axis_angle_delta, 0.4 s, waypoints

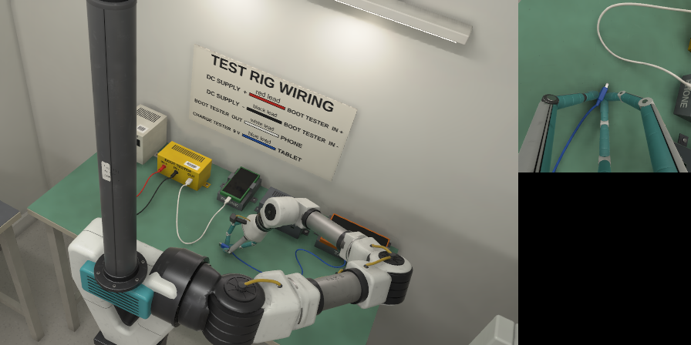R 493 -37 12, 6 45 -89, 99 -13 1, 6, tips 0 -18 200, 6 2 201, -3 2 199. Base. Camera -427 -312 1233, 71 18 -68, 38 -91 16

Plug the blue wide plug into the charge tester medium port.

position: -0.1 0.1 -0.1; rotation: -0.14 0.94 0.30 0.2; gripper: 4.3; thumb: 0.0 3.0 -1.3; index: -4.0 -2.1 -2.5; middle: 3.7 -2.1 -2.3
base: 0.0 0.0 0.0
